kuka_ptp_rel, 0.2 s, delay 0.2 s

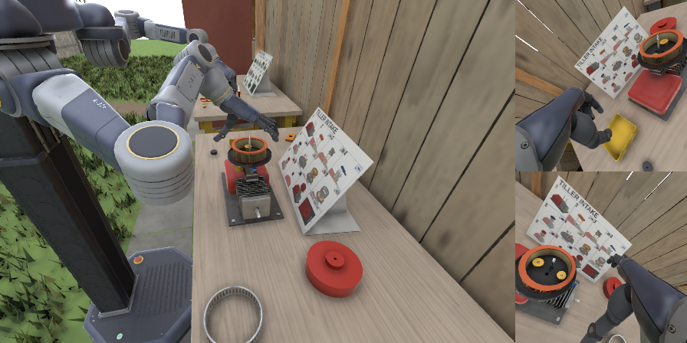R joints 36 76 -79 114 45 -96 71, 473 -105 313, 0 0 -100, 100 -5 0, 96, tips 15 -34 109, 21 127 109, 4 128 111, -13 128 107, -30 123 86. L joints 83 101 -94 107 101 -46 -2, 462 309 324, 0 0 -100, -91 42 0, 21, tips 15 -22 124, 15 -72 125, 7 -44 74, -10 -40 66, -22 -39 60. Torso joints 632. Base. Camera 380 -688 606, 18 81 -56, 98 -21 1

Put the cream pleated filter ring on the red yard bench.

R: PTP_REL {A1 -6.88, A2 0.67, A3 -0.22, A4 -5.65, A5 -0.78, A6 0.88, A7 1.10}
L: PTP_REL {A1 0.01, A2 -0.02, A3 -0.05, A4 0.05, A5 -0.08, A6 0.06, A7 0.05}
L: GRIP(21.0)
